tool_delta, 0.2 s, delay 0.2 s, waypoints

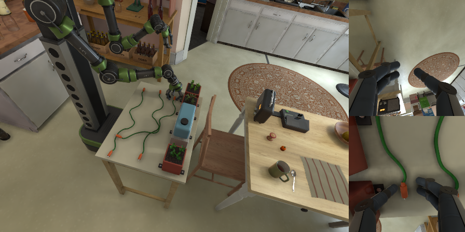R 95 859 863, -2 100 4, -98 -2 19, 37, tips 0 -27 145, 12 27 147, -12 27 147. L 46 673 1275, 39 92 8, 37 -23 90, 29, tips 0 23 145, 12 -23 146, -12 -23 146. Base. Camera 877, 9 77 63, 99 -12 0

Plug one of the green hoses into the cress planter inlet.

R499500501500500500487t500510497i500492498m500492498 L500500500500500500501t500500500i500500500m500500500 B500500500
